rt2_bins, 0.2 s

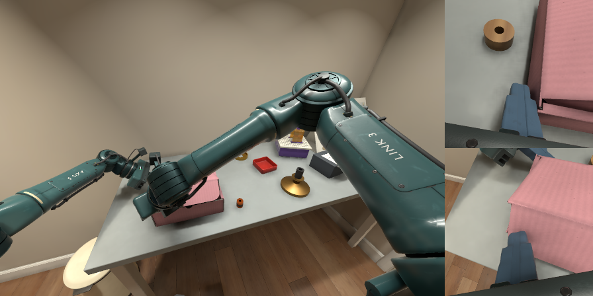R 431 86 127, 52 32 -79, 51 -86 -1, 0. L 610 104 41, 1 -74 -67, -100 0 -1, 0. Base. Head -14 31. Camera 116 -22 479, 83 -21 -52, -25 -97 0

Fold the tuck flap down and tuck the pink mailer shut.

0 135 128 118 128 128 128 255 128 128 128 128 128 128 255 128 128 128 128 128
